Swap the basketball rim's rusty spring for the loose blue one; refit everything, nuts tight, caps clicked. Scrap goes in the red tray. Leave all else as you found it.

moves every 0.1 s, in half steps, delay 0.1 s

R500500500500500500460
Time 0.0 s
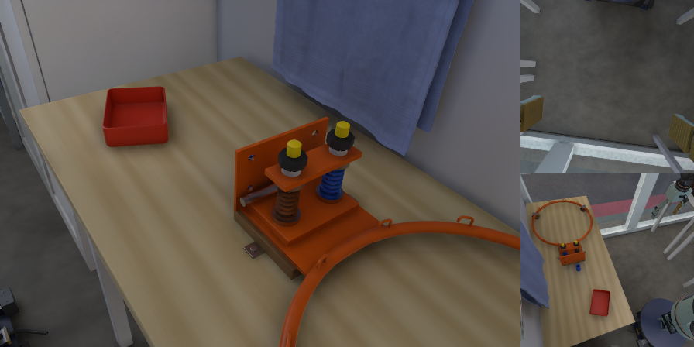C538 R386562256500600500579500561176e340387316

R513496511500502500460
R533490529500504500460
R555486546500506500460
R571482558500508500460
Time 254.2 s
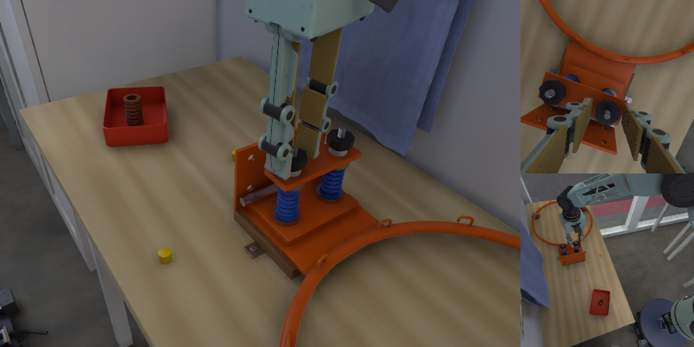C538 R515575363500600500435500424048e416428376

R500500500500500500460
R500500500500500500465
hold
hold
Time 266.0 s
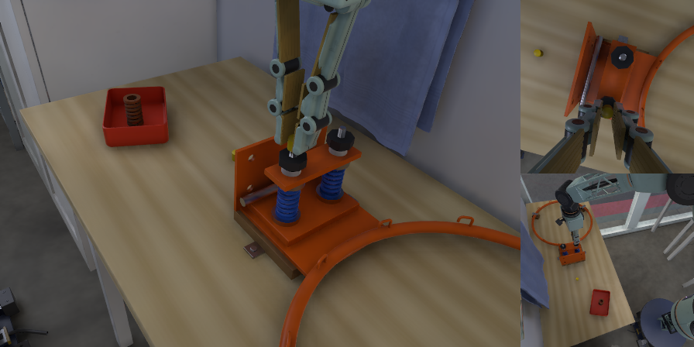C538 R515568363500600500571500429016e414425376

hold
hold
R500506500
R500510500
R500508500
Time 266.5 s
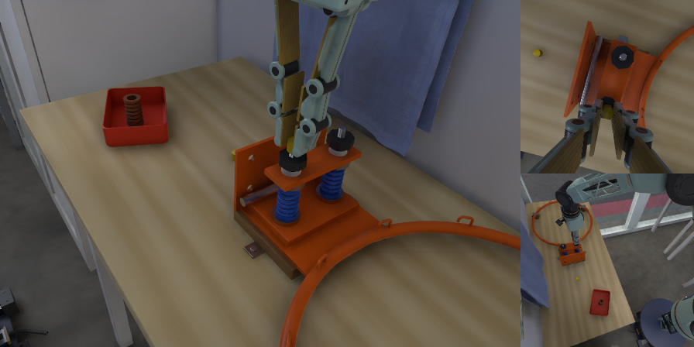C538 R515569363500600500571500429016e414425376

R500502500
hold
hold
R500500500
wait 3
R500500500500500500516
hold
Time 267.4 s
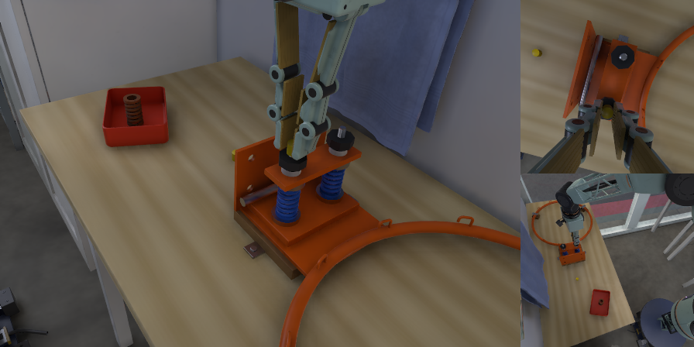C538 R515570363500600500571500429016e414425376

hold
hold
R500494500
R500478500
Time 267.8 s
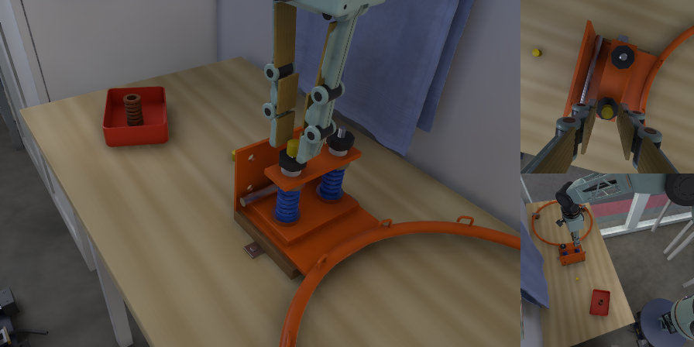C538 R515570364500600500571500429032e414425376

R500470500
R500480500
hold
R500500500
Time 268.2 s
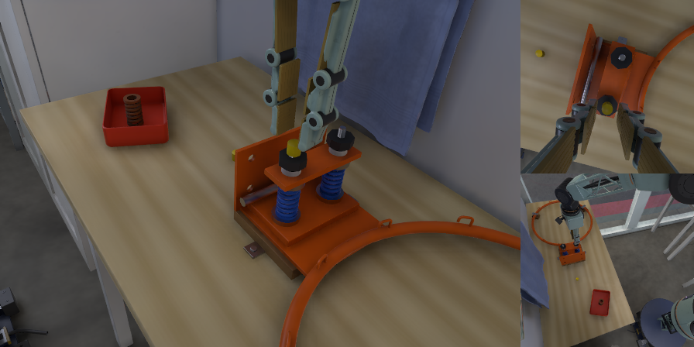C538 R515566363500600500571500429032e413423376

hold
hold
R500500500500500500467
hold
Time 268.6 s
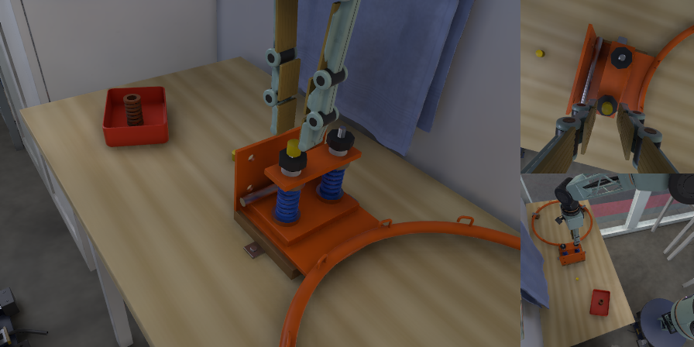C538 R515565363500600500571500429032e413423376

hold
hold
hold
hold
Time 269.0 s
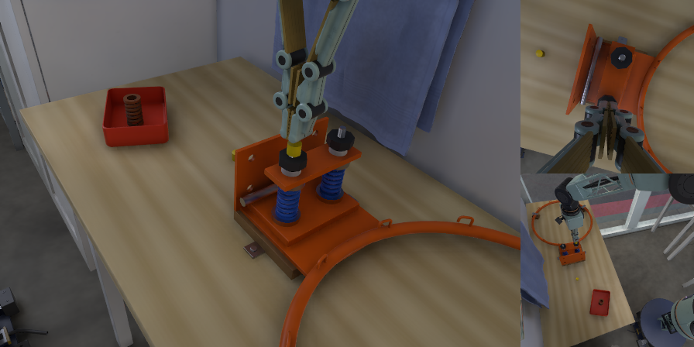C538 R515565364500600500571500429000e413423376

hold
hold
R500510500
R500520500
R500526500
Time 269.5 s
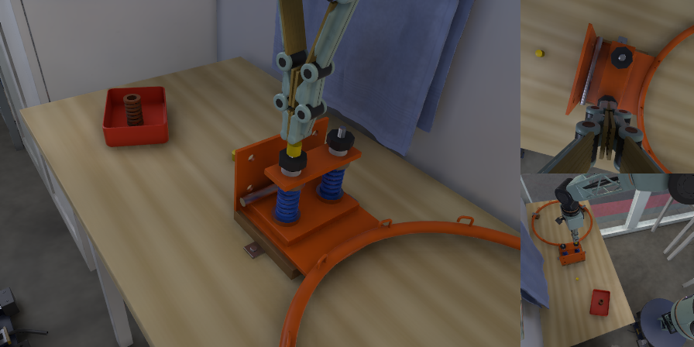C538 R515567364500600500571500429000e413424376

R500524500
R500532500
R500540500
R500542500
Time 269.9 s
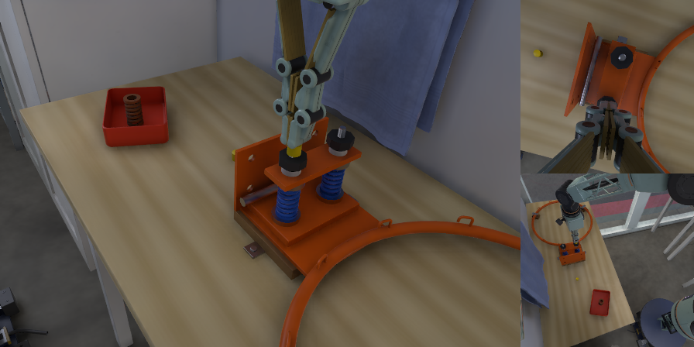C538 R515568363500600500571499429000e414424376

hold
hold
R500524500
R500508500
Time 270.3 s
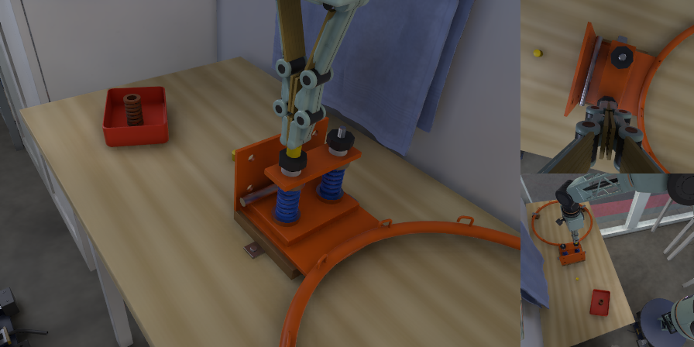C538 R515568363500600500571500429000e414425376

R500496500
R500484500
R500484500
hold
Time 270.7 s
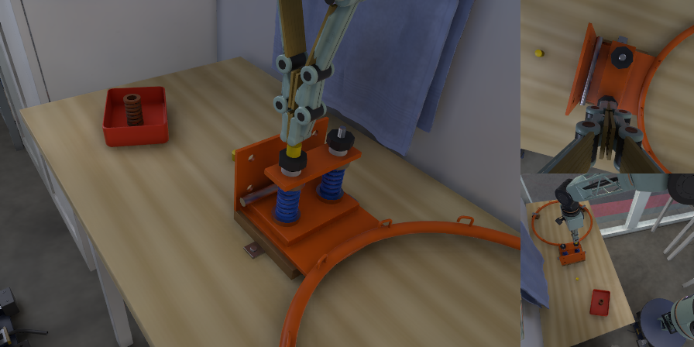C538 R515566364500600500571500429000e413424376

hold
R500500500
hold
R496496509500500500533
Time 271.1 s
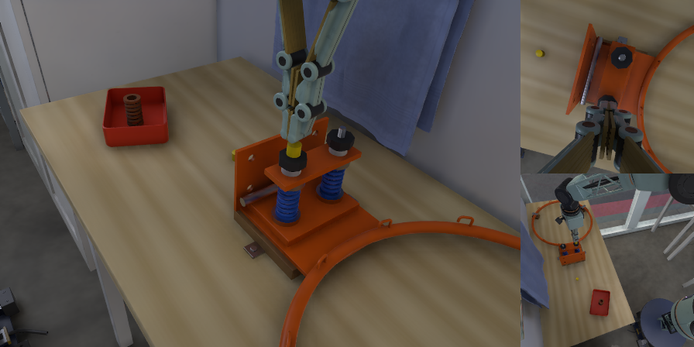C538 R515566363500600500571500429000e413423376

R489492525
R480492549
R471498573
R464510589
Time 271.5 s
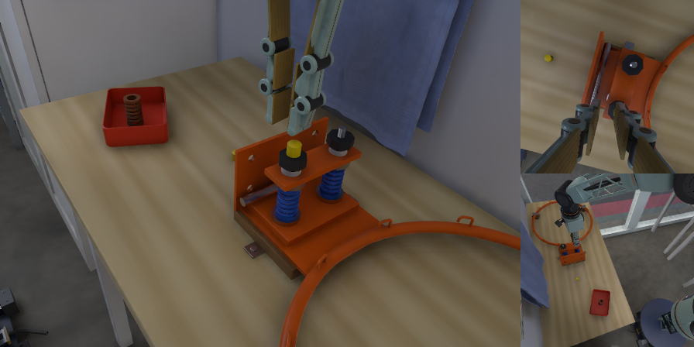C538 R512564371500600500571500429030e411420379

R461516591
R461528588
R465538586
R466548580
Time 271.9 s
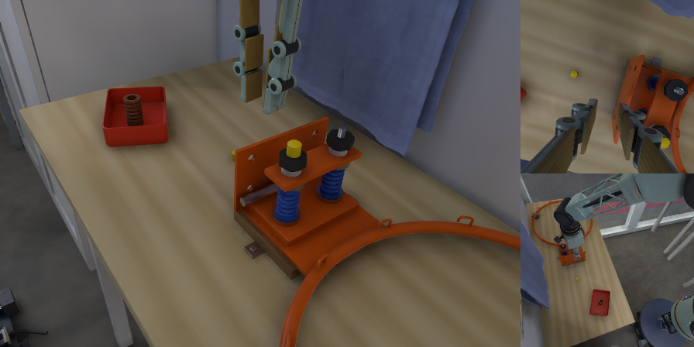C538 R504569390501600499571499429033e408415390

R468558572
R472568563
R478580550
R483586538
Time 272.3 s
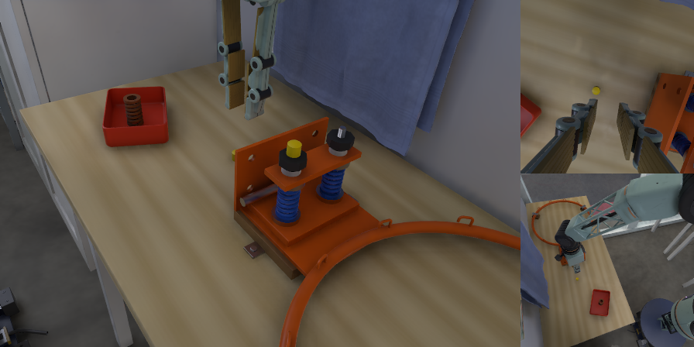C538 R497582405500600499571499429033e410418400

R491584524
R494568513
R497546507
R498524501
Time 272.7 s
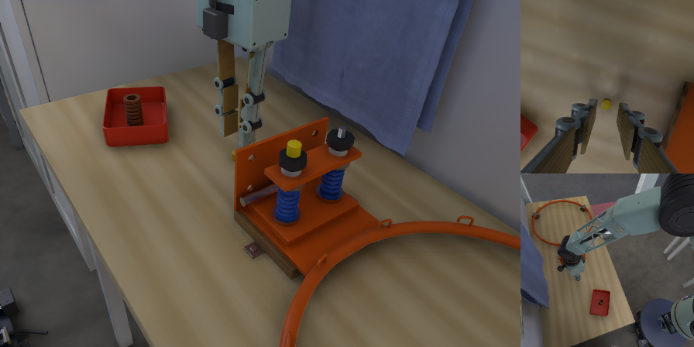C538 R496599410499600499571500429033e416427404

hold
hold
hold
hold
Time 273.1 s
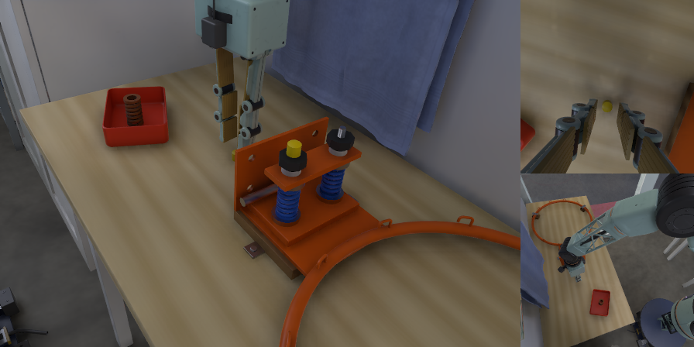C538 R495601410500600500571500429033e417428404

R501516502
R501532502
R501538502
R500528500
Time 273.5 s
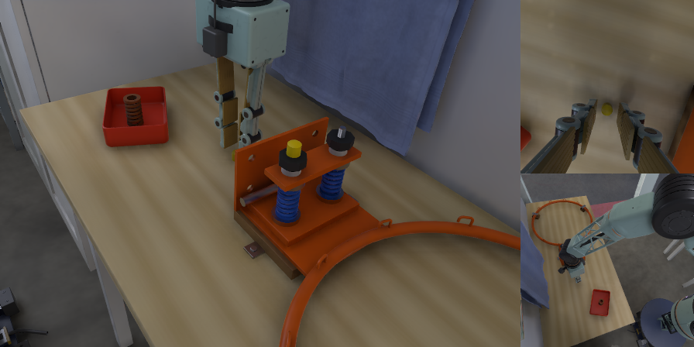C538 R496605410499600500571500429033e418431404

R500514500
hold
hold
hold
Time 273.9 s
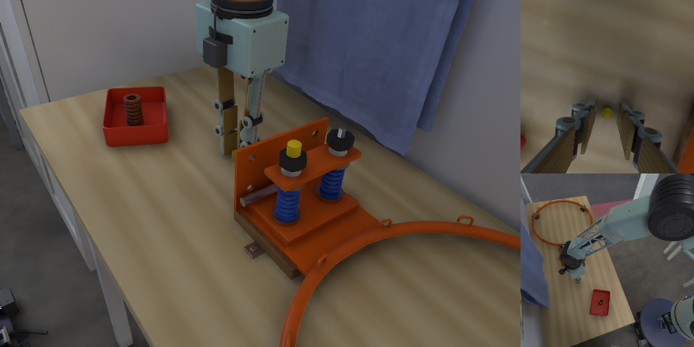C538 R496608410500600500571500429033e420433404

R500500500500500500467
hold
hold
hold
hold
